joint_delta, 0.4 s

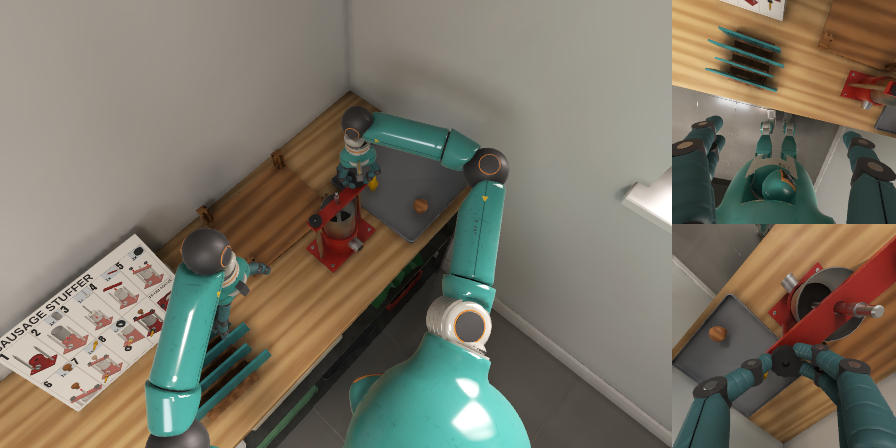R joints 132 100 -110 89 -70 91 154, 450 -484 1050, -1 1 -100, 78 62 0, 22, tips 0 -19 145, 12 17 145, -12 22 146. L joints 137 33 -67 67 -64 112 -17, 438 -30 1227, 0 0 -100, 0 -100 0, 126, tips 0 75 145, 12 -74 147, -12 -74 147. Torso joints 442. Base. Camera 90 81 2076, 29 -36 -88, -84 -54 -6

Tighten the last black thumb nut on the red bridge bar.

R500500501502496496507505t500497500i500503500m500503500 L500499500499500500499500 B500500500
